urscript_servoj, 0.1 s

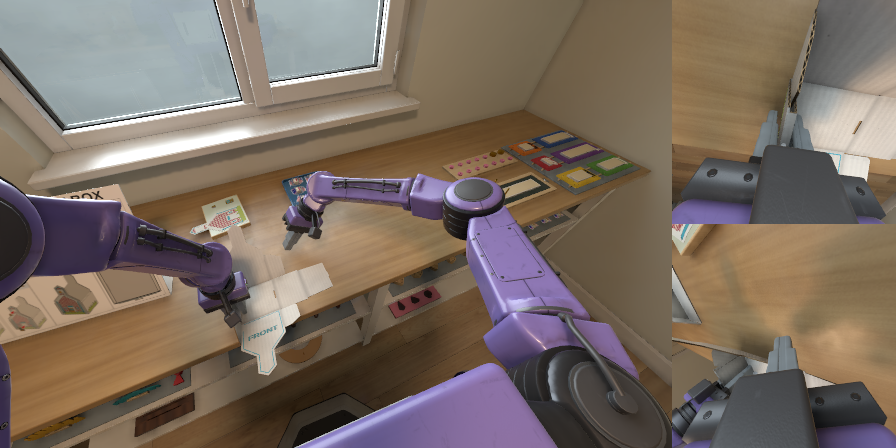R joints 88 27 73 72 -37 -63 42, 578 -33 39, -4 57 -82, 7 -82 -57, 0. L joints 137 -11 14 111 3 -29 34, 438 129 14, 0 1 -100, 8 -100 -1, 19. Torso joints 670. Base. Head -19 49. Camera 121 -26 623, 62 -21 -75, -33 -95 0
servoj([1.5372, 0.4797, 1.2781, 1.2645, -0.6401, -1.0913, 0.7284]) # right
rq_move(255) # right
servoj([2.3936, -0.1941, 0.2403, 1.9446, 0.0459, -0.5043, 0.5862]) # left
rq_move(204) # left
set_torso([0.670])
set_base([0.000, 0.000, 0.0000])
set_head([-0.3314, 0.8524])

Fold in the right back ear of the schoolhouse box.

servoj([1.5314, 0.4786, 1.2757, 1.2685, -0.6462, -1.0826, 0.7279]) # right
servoj([2.3729, -0.2055, 0.2337, 1.9302, 0.0441, -0.4999, 0.5887]) # left
set_base([0.000, 0.000, -0.0002])
